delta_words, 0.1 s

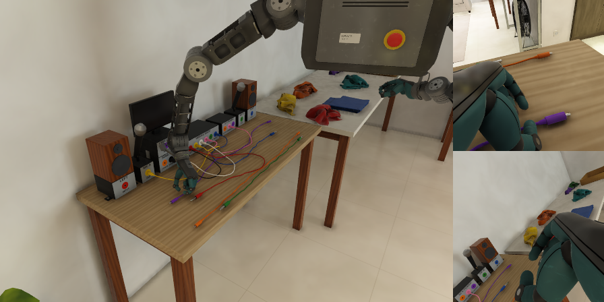R 608 358 1193, -81 44 40, 37 -15 92, 9, tips 18 30 106, 18 64 108, 7 43 75, -10 40 66. L -187 707 997, -28 88 -38, -80 0 60, 9, tips 17 -30 107, 18 -64 108, 6 -43 74, -10 -40 66. Base. Camera 726, 0 46 89, 100 1 0

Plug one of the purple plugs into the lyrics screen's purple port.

R right 0 open 1t500500500i499500500m500500500r500500500 L left 9 down 11 near 6 cw 1 close 7t500495500i501505500m500500500r500500500
